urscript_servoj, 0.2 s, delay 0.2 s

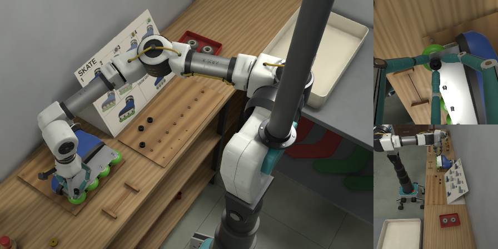R joints 88 -9 -112 59 -82 70 -64, 500 212 97, 0 0 -100, 66 -76 0, 27, tips 0 -19 199, 17 10 200, -17 10 200. Torso joints 445. Base. Camera -178 689 1487, 30 -52 -80, -84 -55 4
servoj([1.5280, -0.1590, -1.9499, 1.0308, -1.4225, 1.2243, -1.1108])
rq_move(216)
set_thumb([0.000, -0.019, 0.199])
set_index([0.017, 0.010, 0.200])
set_middle([-0.017, 0.010, 0.200])
set_torso([0.445])
set_base([0.000, 0.000, 0.0000])

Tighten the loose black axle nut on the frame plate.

servoj([1.5089, -0.1480, -1.9123, 1.0373, -1.4663, 1.2445, -2.1932])
set_index([0.018, 0.010, 0.200])
set_middle([-0.016, 0.011, 0.200])
